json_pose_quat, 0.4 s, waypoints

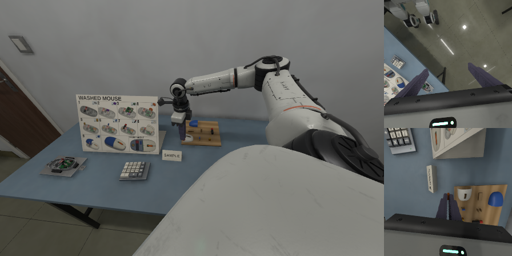R 449 -417 95, 0 -1 -100, 40 -92 1, 6. L 519 319 420, 0 0 -100, 0 100 0, 128. Base. Head -52 40. Camera 122 -68 551, 47 -61 -64, -79 -61 0
{"right": {"position": [0.449, -0.417, 0.095], "rotation": [0.006, 0.979, 0.205, 0.001], "gripper": 0.006}, "left": {"position": [0.519, 0.319, 0.420], "rotation": [0.000, 0.000, -1.000, 0.000], "gripper": 0.128}, "base": [0.000, 0.000, 0.000], "head": [-0.915, 0.697]}

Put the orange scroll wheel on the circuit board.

{"right": {"position": [0.449, -0.283, 0.095], "rotation": [0.002, 0.990, 0.138, 0.002], "gripper": 0.005}}
